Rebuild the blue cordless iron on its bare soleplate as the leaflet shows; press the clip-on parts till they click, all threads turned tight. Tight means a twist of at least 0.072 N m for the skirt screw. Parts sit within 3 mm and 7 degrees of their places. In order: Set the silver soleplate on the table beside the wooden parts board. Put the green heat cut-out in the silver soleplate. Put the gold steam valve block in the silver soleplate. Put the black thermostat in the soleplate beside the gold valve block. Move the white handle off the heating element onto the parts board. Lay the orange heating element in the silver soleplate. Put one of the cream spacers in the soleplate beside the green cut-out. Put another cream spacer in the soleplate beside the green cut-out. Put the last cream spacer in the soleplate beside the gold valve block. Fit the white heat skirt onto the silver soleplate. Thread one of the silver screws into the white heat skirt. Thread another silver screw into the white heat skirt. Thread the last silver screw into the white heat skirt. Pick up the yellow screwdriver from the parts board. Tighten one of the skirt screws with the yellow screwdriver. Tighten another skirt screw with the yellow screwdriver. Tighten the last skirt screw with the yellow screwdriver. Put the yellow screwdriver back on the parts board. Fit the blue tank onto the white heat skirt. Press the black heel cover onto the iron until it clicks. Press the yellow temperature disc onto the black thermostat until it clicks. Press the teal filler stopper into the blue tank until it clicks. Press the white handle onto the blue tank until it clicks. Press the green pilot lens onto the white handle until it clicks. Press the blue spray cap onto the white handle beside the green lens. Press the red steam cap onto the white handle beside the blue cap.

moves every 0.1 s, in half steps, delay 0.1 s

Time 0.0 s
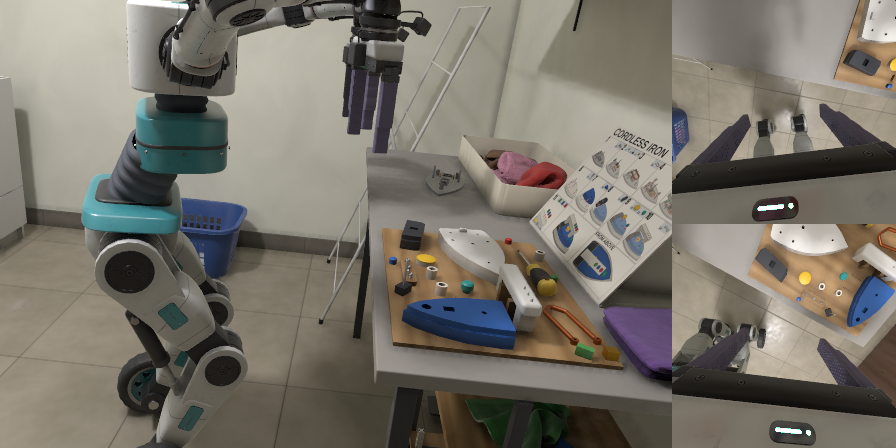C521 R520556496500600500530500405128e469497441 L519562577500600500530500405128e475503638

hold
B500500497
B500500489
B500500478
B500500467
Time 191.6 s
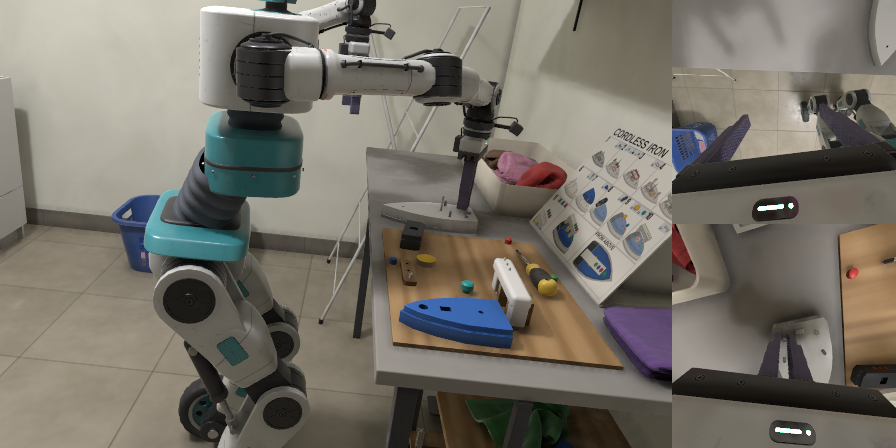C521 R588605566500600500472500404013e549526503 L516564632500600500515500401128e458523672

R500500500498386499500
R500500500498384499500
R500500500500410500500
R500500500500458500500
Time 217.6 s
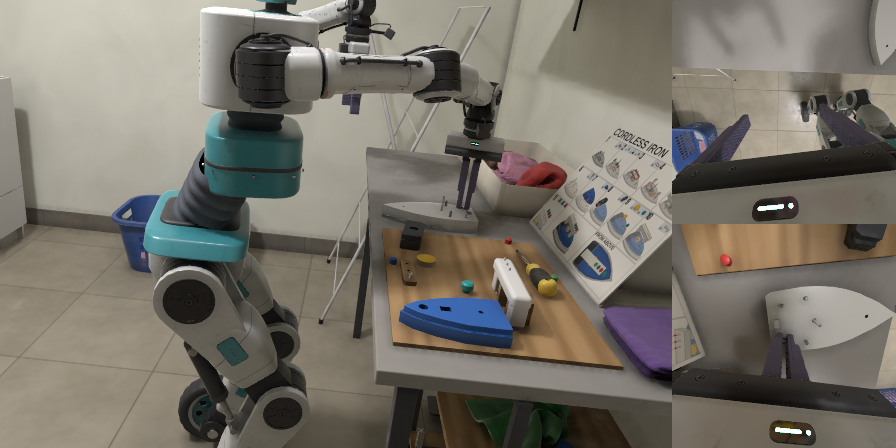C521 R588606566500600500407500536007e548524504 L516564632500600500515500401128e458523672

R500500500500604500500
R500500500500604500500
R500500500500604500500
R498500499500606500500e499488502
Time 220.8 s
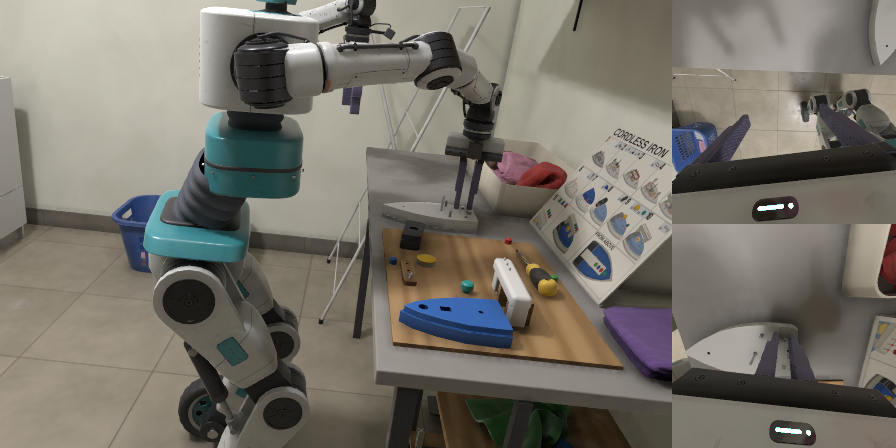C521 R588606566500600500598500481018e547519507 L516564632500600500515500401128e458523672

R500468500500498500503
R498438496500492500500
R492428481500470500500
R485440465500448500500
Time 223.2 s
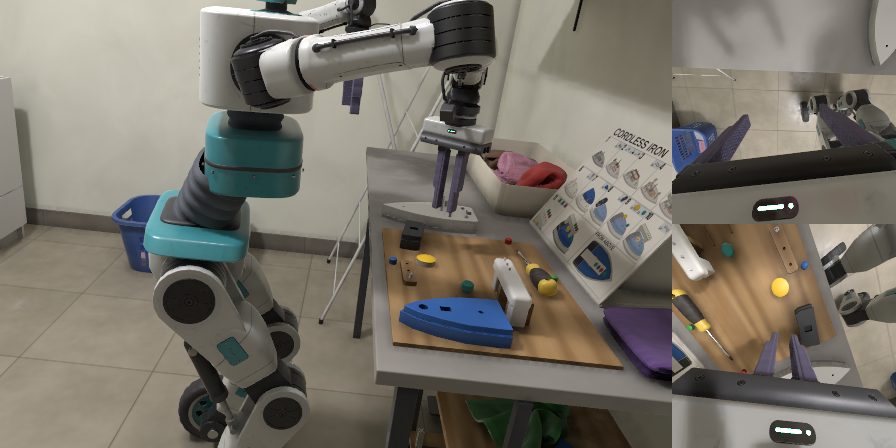C521 R564590514501600500416500554021e544506445 L516564632500600500515500401128e458523672

R478500454499430502500
R480500455499428502500
R478500454499428502500
R478500454500428500500
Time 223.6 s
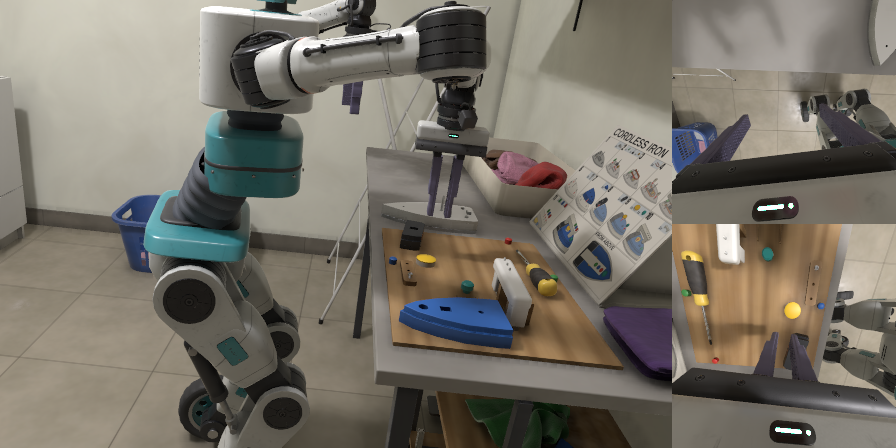C521 R560590505500600500400500510021e539508435 L516564632500600500515500401128e458523672

R479500452500428500500e468508456
R479500452499428502500e467506458
R479500452499428502500e466510460
R479500452499428502500e465514461
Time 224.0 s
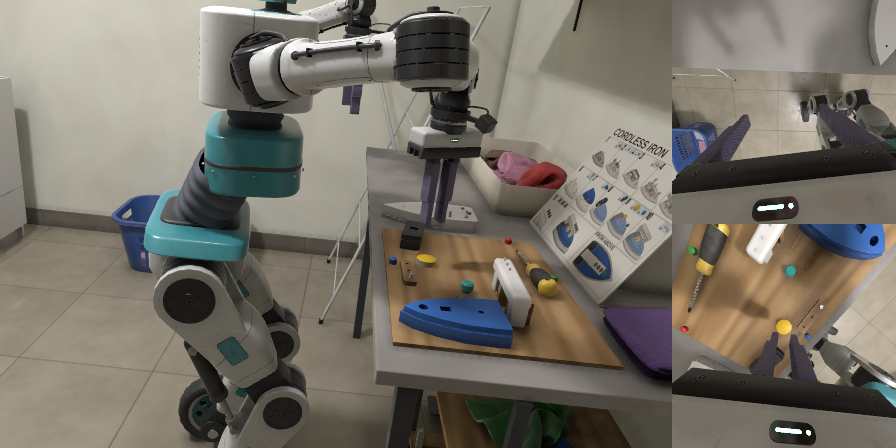C521 R555590494500600500413500450021e532511424 L516564632500600500515500401128e458523672

R479500452500428500500e459514459
R478500454500428500500
R478500454497428500500
R479504452497428500500
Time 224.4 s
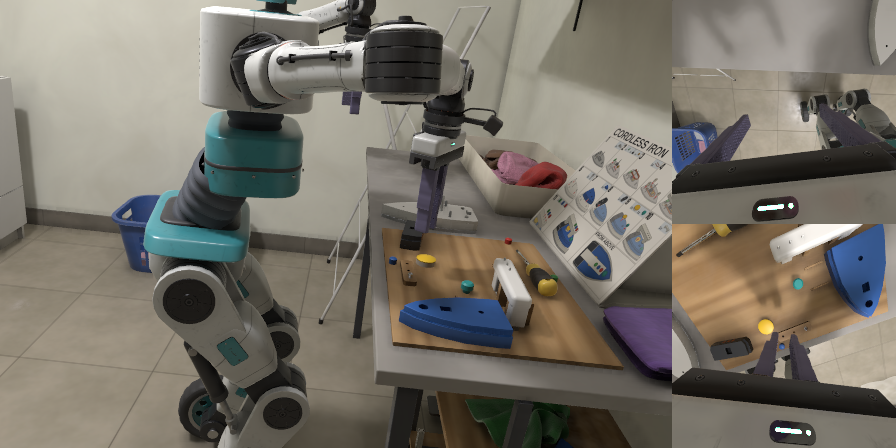C521 R550590483500600501452501412021e523514415 L516564632500600500515500401128e458523672

R481516454500430500500
R481532457500434500500
R485546470499454502500
R493550484499476502500
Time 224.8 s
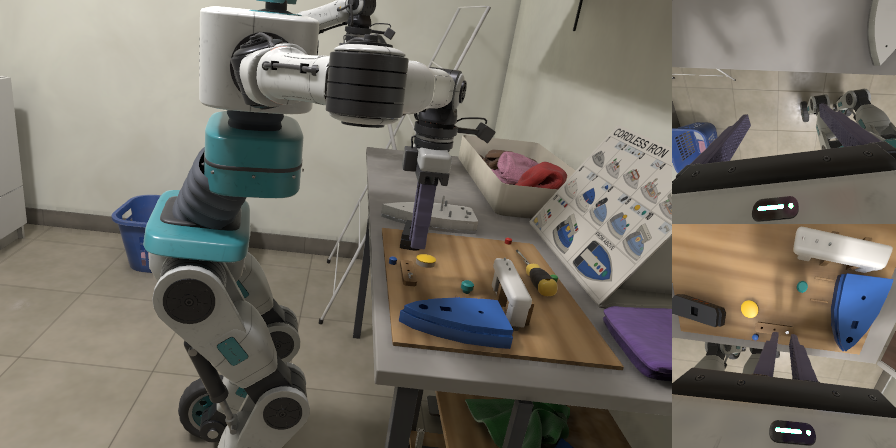C521 R546594474500600501496501400021e512520407 L516564632500600500515500401128e458523672

R497532495500490500500
R498510499
hold
hold
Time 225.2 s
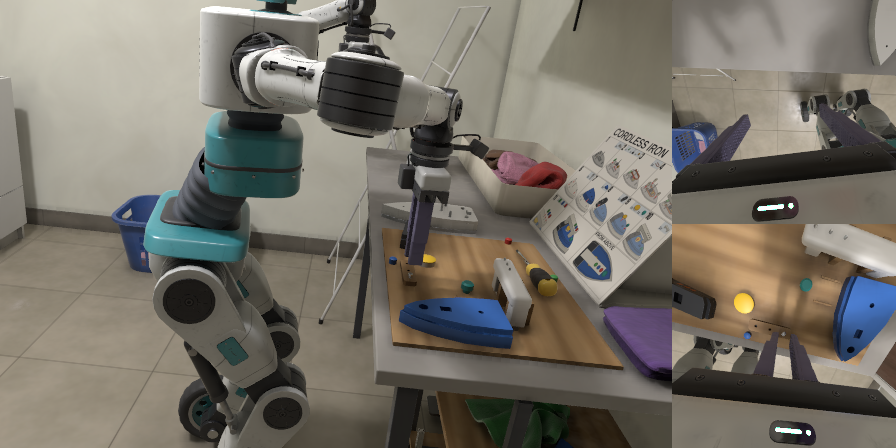C521 R545601472500600501507501400021e511523406 L516564632500600500515500401128e458523672

R500520500
R499536502e512500510
R500536500
R502524501498500499500
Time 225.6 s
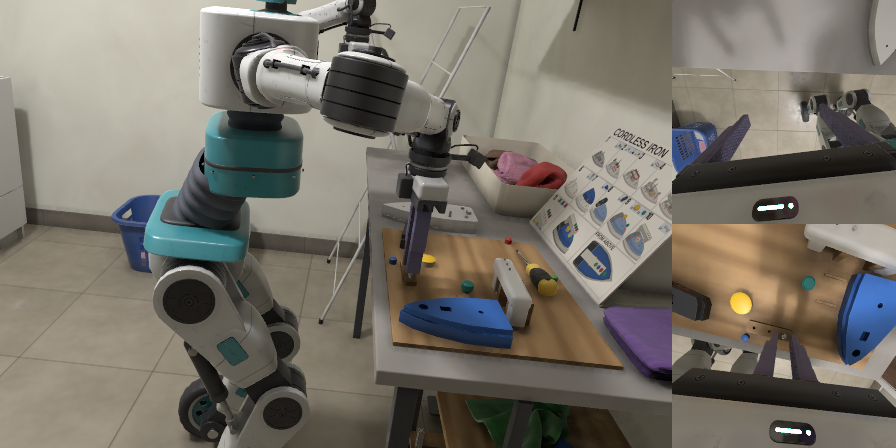C521 R545606473500600500507500400021e512523407 L516564632500600500515500401128e458523672

R500514500
hold
hold
hold
R500500500500500500479
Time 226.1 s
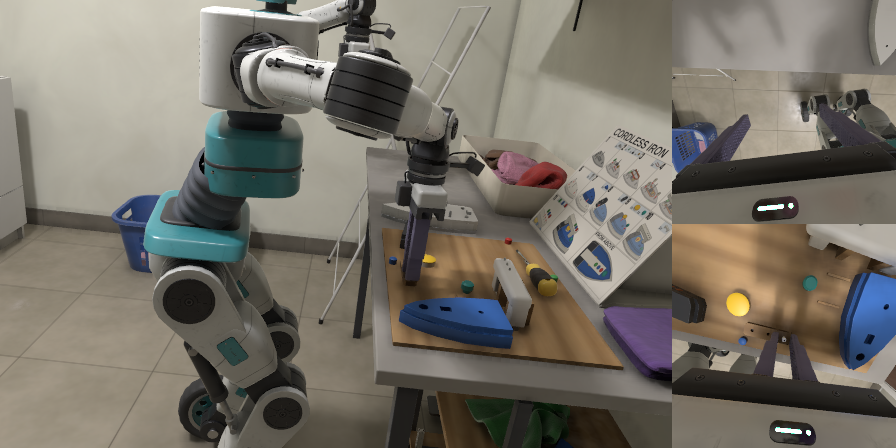C521 R545608473500600500507500400021e513523407 L516564632500600500515500401128e458523672

hold
hold
hold
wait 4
R501470508500496500500
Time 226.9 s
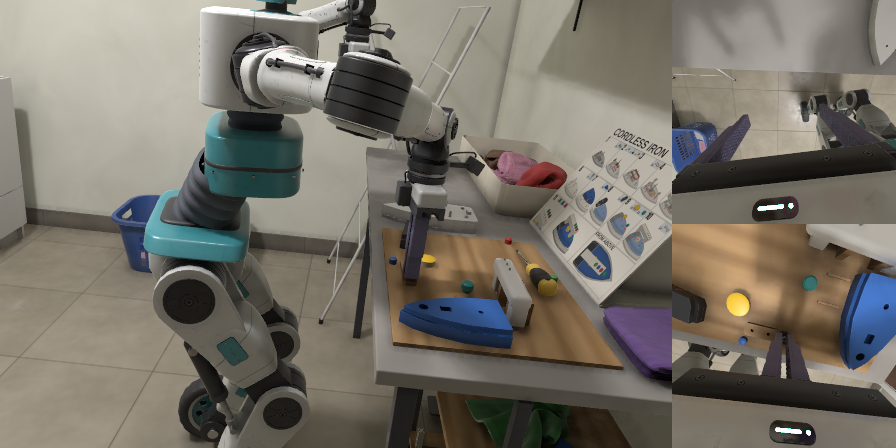C521 R545608473500600500507500400007e513523407 L516564632500600500515500401128e458523672

R501442524500490500500
R503444554502478501500
R506464579500468500500
R508482589500462500500
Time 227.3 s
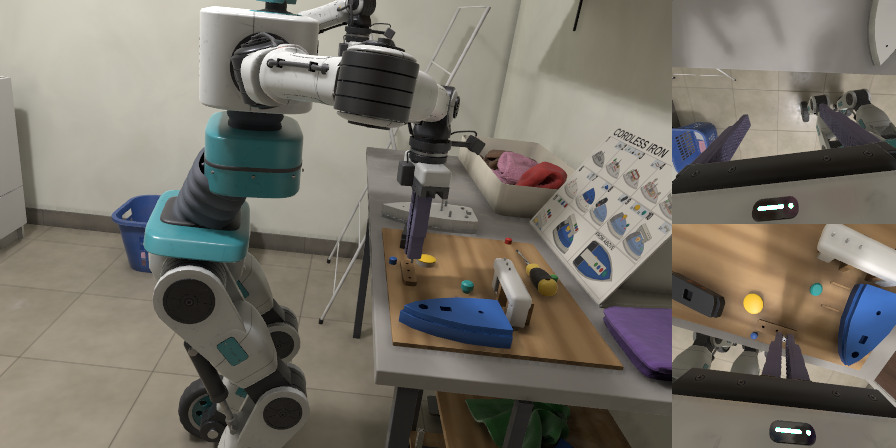C521 R545599478500600500516500401007e517520410 L516564632500600500515500401128e458523672

R507494590502462501500e576474574
R506496592502462501500e571476580
R506496592501462498500e563484579
R506498592503462500500e554490580
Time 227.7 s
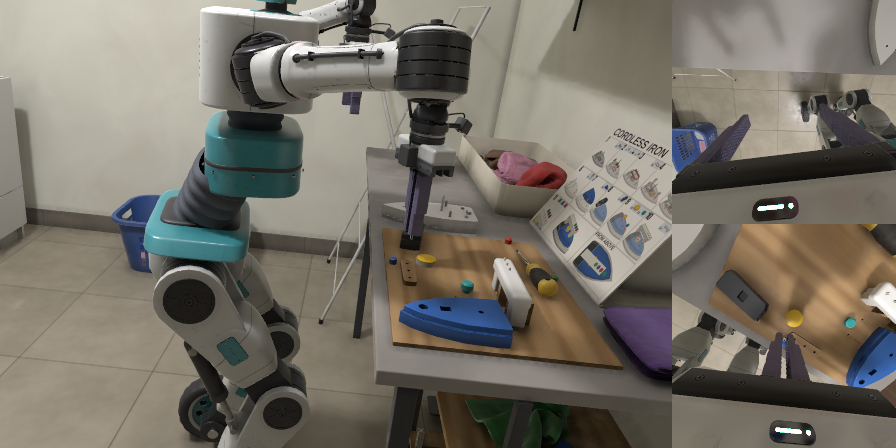C521 R547597496500600499540499408007e535514427 L516564632500600500515500401128e458523672

R507498590503462500500
R507496590501462498500
R507496590501462498500
R507496590502462501500
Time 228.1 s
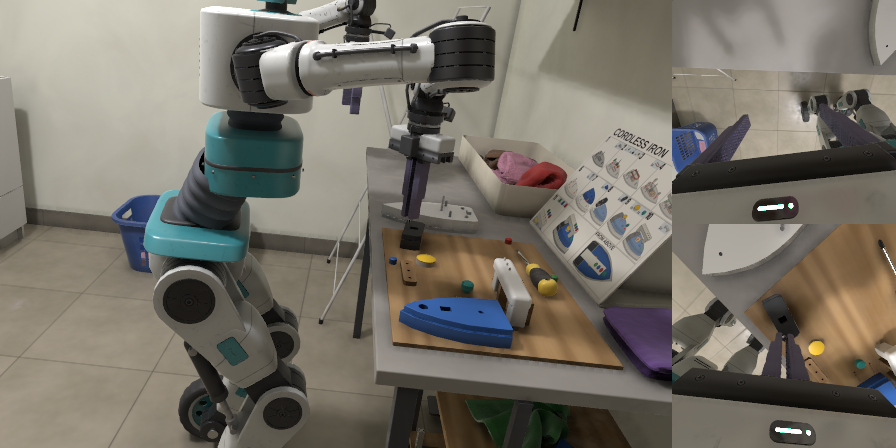C521 R548596518500600499568499427007e546512446 L516564632500600500515500401128e458523672

R505498589502462501500
R505498589501462498500e517498588
R506496592501462498500
R507496590501462498500
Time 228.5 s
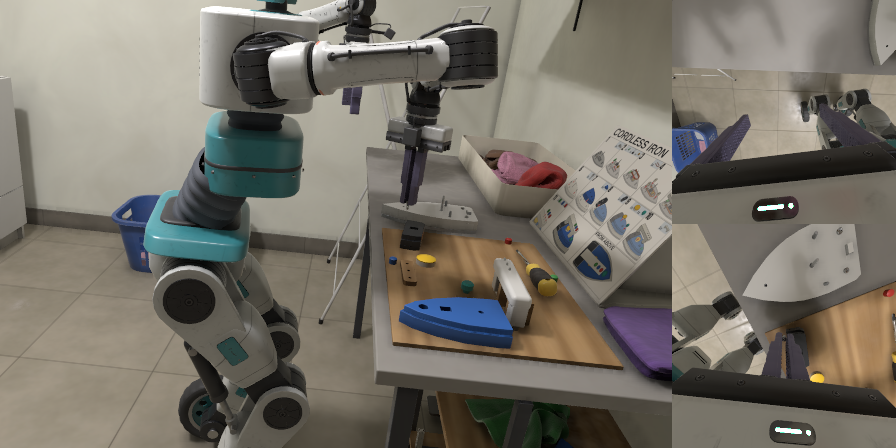C521 R550596538500600499586500449007e552513465 L516564632500600500515500401128e458523672

R505498586503464500500
R506498572501470498500
R504498552501478498500
R503498528501488498500
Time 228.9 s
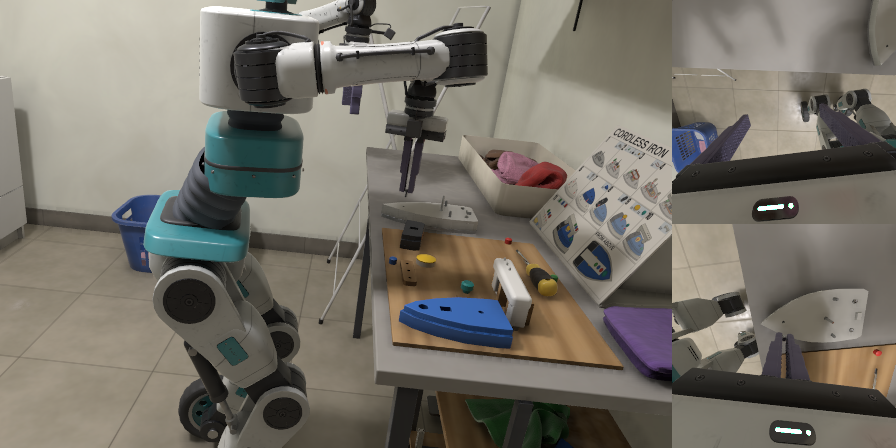C521 R551595557500600499597500474007e552515483 L516564632500600500515500401128e458523672

hold
R500500500
R500500500
R500502500
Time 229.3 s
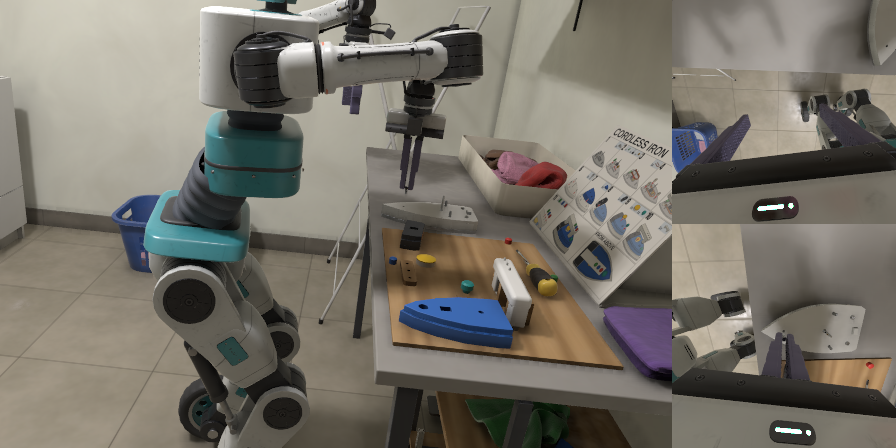C521 R551595560500600499598500479007e552515486 L516564632500600500515500401128e458523672

R500518500497500500500
R500532500494500501500
R500534500
R500526500
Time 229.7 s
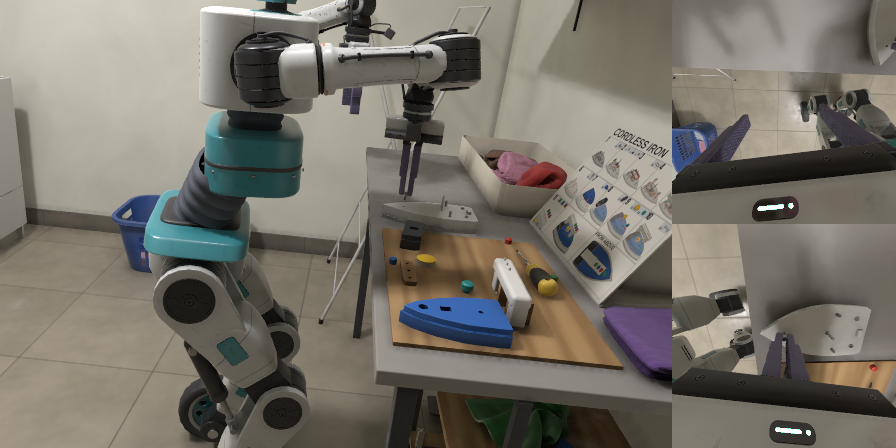C521 R551599560500600497598500479007e552517488 L516564632500600500515500401128e458523672

R500518500
R500514500
R500508500
hold
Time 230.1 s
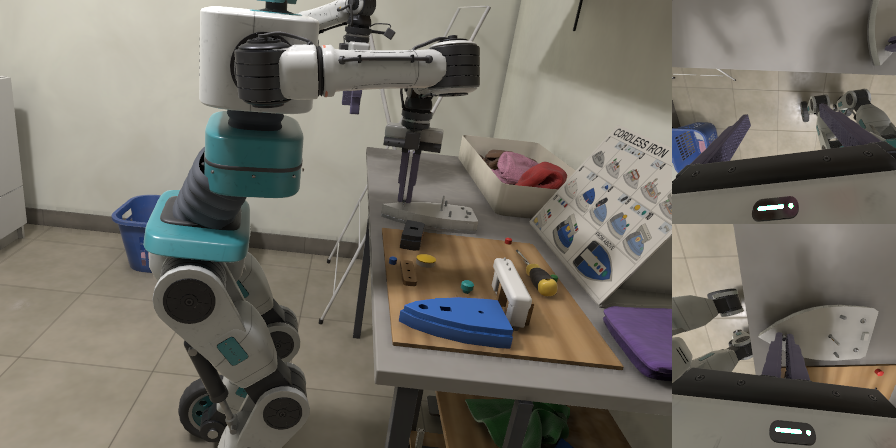C521 R551603560500600497598499479007e552519489 L516564632500600500515500401128e458523672

R500500500
hold
R500502500
R500508500
R500514500
R500510500
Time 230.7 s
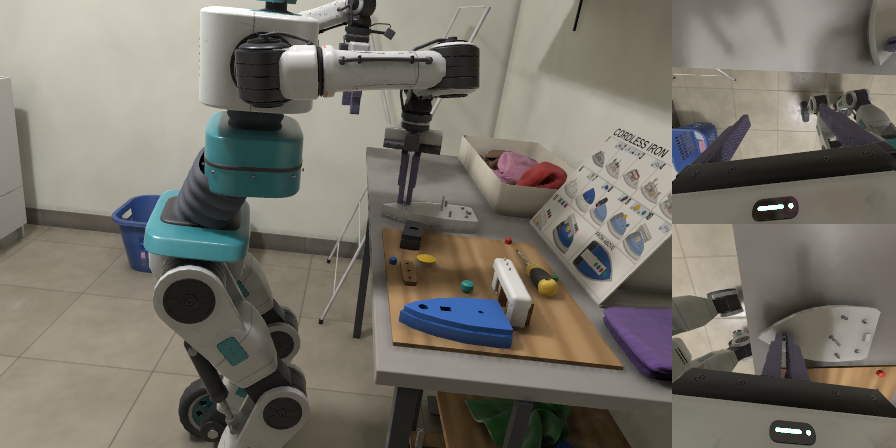C521 R551605560500600497598499479007e552520489 L516564632500600500515500401128e458523672

R500504500
hold
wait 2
R500502500500548500500
R500502500500598500500e499490502
